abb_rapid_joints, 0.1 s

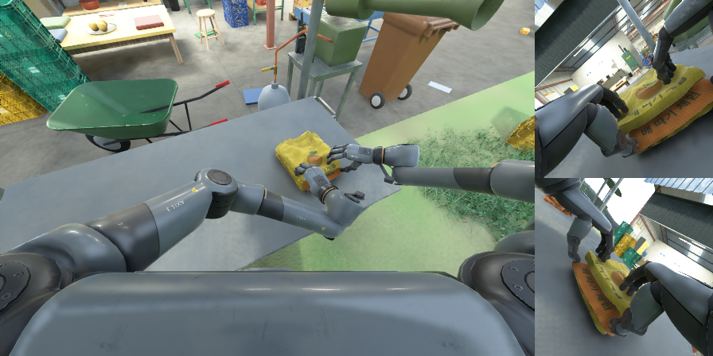R joints 57 75 -108 81 23 47 39, 546 -279 66, 18 41 -89, 34 82 45, 53, tips 17 9 122, 26 78 124, 6 78 124, -15 78 121. L joints 60 -7 -100 71 9 -108 127, 478 -154 67, 42 18 -89, -81 -37 -46, 50, tips 18 -11 122, 26 -78 125, 6 -78 124, -15 -78 121. Torso joints 709. Base. Head 0 58. Camera 118 0 650, 53 0 -85, 0 -100 0
T_ROB_R: MoveAbsJ [57.3,74.6,-107.9,81.0,23.3,47.4,39.3], vmax, fine, tool0;
T_ROB_R: g_MoveTo 52.7;
T_ROB_R: Set_thumb [16.7,8.9,122.5];
T_ROB_R: Set_index [26.4,78.2,124.4];
T_ROB_R: Set_middle [5.6,78.0,124.3];
T_ROB_R: Set_ring [-15.3,77.9,121.3];
T_ROB_L: MoveAbsJ [59.6,-7.1,-100.4,71.4,8.9,-107.5,127.3], vmax, fine, tool0;
T_ROB_L: g_MoveTo 50.3;
T_ROB_L: Set_thumb [18.2,-11.5,122.2];
T_ROB_L: Set_index [26.4,-78.2,125.1];
T_ROB_L: Set_middle [5.6,-78.3,124.2];
T_ROB_L: Set_ring [-15.3,-77.8,121.1];
Set_torso [709.3];
Set_base [0.0,0.0,0.0];
Set_head [-0.1,58.1];

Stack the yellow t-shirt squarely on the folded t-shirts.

T_ROB_R: MoveAbsJ [57.2,74.8,-107.9,80.7,23.2,48.0,39.3], vmax, fine, tool0;
T_ROB_R: g_MoveTo 56.8;
T_ROB_R: Set_thumb [16.7,4.9,122.5];
T_ROB_R: Set_index [26.0,78.0,124.4];
T_ROB_R: Set_middle [5.6,77.8,124.4];
T_ROB_R: Set_ring [-14.9,78.2,121.2];
T_ROB_L: MoveAbsJ [59.5,-7.4,-100.4,71.5,8.9,-107.8,127.2], vmax, fine, tool0;
T_ROB_L: g_MoveTo 56.0;
T_ROB_L: Set_thumb [17.1,-5.5,123.1];
T_ROB_L: Set_index [26.3,-77.5,125.3];
T_ROB_L: Set_middle [5.6,-78.2,124.2];
T_ROB_L: Set_ring [-15.8,-78.0,121.1];
Set_head [-0.2,58.0];
